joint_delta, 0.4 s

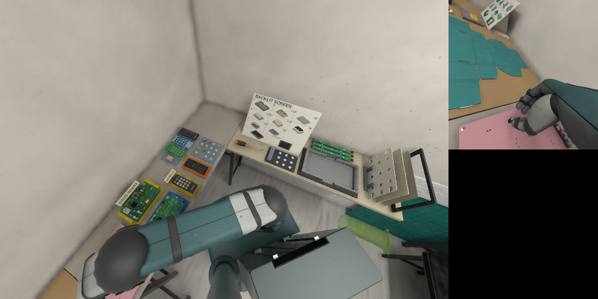R joints -92 63 85 -7 13, 10 661 869, -13 4 -99, 14 99 2, 17, tips 15 31 124, 24 63 126, 6 63 125. Torso joints 745. Base. Camera 6 151 1683, 51 -18 -84, -32 -95 0

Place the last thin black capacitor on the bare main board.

R499533478487499501t500500500i500500500m500500500 B500500500
